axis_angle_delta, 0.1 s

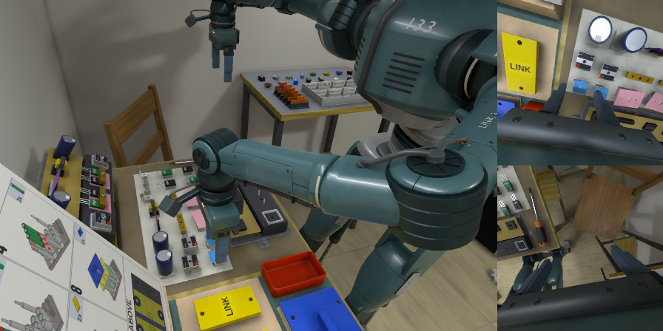R 333 -395 217, 0 0 -100, 0 -100 0, 110. L 486 96 51, 0 0 -100, 1 -100 0, 52. Base. Camera 609 520 534, -32 -76 -56, -94 35 6

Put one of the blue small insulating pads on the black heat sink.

left position: 0.0 0.0 -1.0; rotation: -0.45 -0.82 0.36 0.1; gripper: 3.5
base: 0.0 0.0 0.0
